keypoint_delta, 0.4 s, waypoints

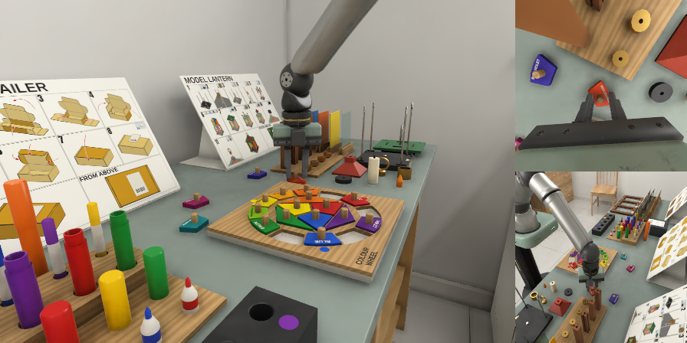R 88 235 753, 0 100 0, 100 0 -2, 28. Base. Camera 1040, -1 29 96, 100 3 0

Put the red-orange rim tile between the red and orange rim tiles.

R500500500527500500472500500 B500500500
